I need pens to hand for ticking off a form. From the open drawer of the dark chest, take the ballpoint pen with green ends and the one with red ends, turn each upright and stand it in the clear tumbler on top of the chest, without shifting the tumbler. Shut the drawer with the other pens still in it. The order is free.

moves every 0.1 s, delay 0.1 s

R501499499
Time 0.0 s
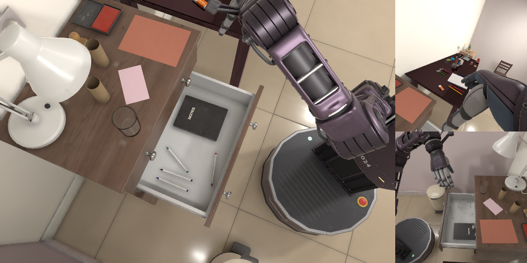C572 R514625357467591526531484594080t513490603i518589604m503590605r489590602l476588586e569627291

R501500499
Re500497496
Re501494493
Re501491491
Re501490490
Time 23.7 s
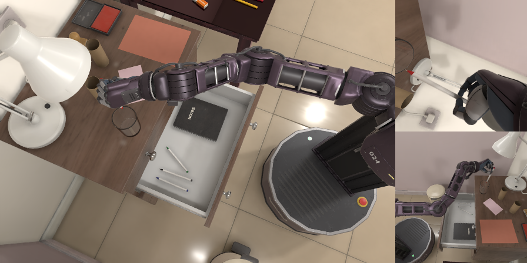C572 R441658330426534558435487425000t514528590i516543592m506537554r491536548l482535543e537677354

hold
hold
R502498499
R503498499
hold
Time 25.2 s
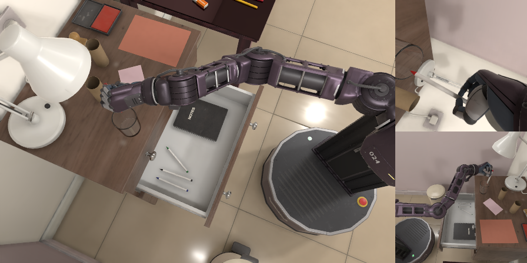C572 R441665330426534558435487425000t514528590i516543592m506537554r491536548l481535544e538680356

R501528499
R501526499
R501522500
R501516500
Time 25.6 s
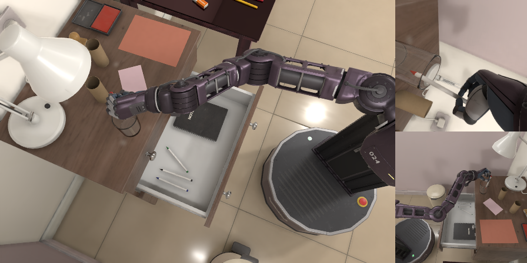C572 R441676329426534558435487425000t514528590i516543592m506537554r491536548l481535544e539685358

R502511500
R502507500
R501504500
R501502499
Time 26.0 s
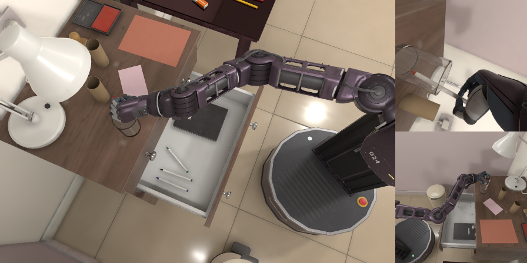C572 R441682330426534558435487425000t514528590i516543592m506537554r491536548l481535544e540688359

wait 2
R501499500
hold
Rt501504498i500497498m500500501
Rt500501500i500499500m500500501
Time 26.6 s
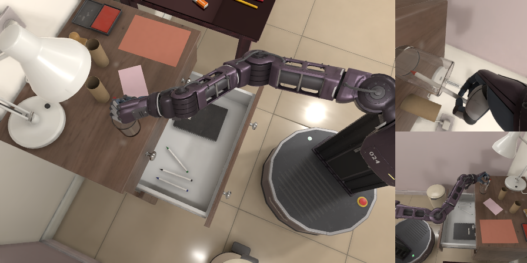C572 R441683329426534558435487425000t514528590i516543592m506537554r491536548l481535544e540688359

Rt500499500i500501500m500500499
Rt500496500i500503500m500500499
Rt500495500i500505500
Rt500490500i499513499m500499504r500500501l500500501
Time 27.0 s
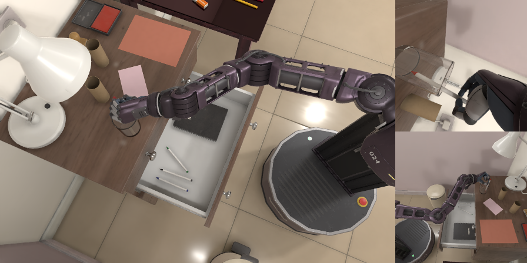C572 R441683330426534558435487425002t514526591i516545592m506537554r491536548l481535544e540688359

Rt500496500m500499506r500497503l501498503
Rt501500500i499507500m500499506r500499503
Rt500503500i499502500m500500505l500500502
Rr500500502l500500501
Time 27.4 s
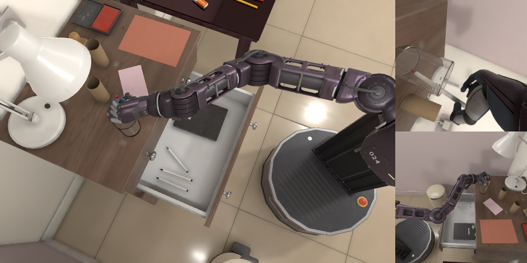C572 R441683330426534558435487425014t514520591i515557591m506536559r492534551l482533546e540688359

Rl500500501
Rr500500502l500500501
R502498499r500500502l501500501
R505495498499500499500l501500501
R510492495498500498500r500500502l500500501
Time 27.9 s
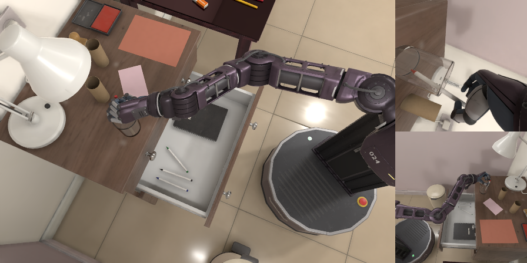C572 R441683329426534558435488425012t514522591i514557591m506536562r492534553l482533548e540688359

R518492492496499497500l500500501
R526495489494497496500l500500501
R534504487492495494500r500499501
R539514486491495492500
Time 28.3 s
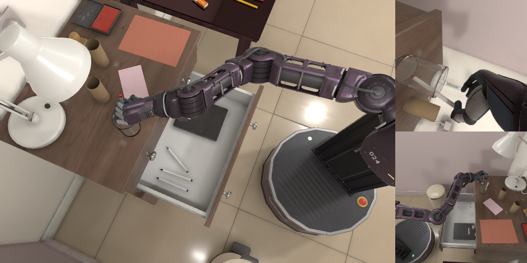C572 R448681327427539555436486425012t514522591i514557591m506536562r492534555l482533549e541687361

R539527485490495490500e514500524
R537536486490494489500
R533544488490495488500
R529549490491495488500
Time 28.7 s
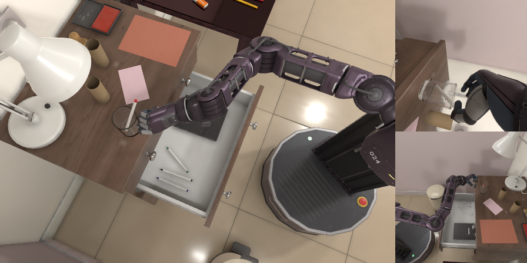C572 R462690321428555544440484422012t514522591i514557591m506536562r492533556l482533549e547687370

R523551492492496489500
R519553494493497489500
R515555496494498489500
R513556497494498489500
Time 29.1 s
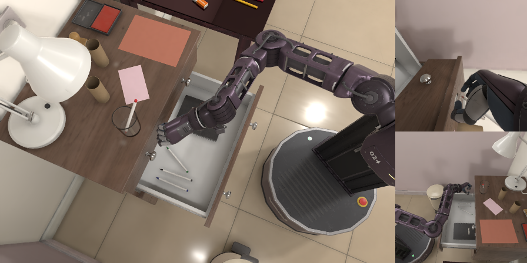C572 R472711317436569533442484420012t514522591i514557591m506536562r492533556l482533549e552690376

R510556498495499490500
R507556498495500491500
R504557499496501491500
R502557501497501491500
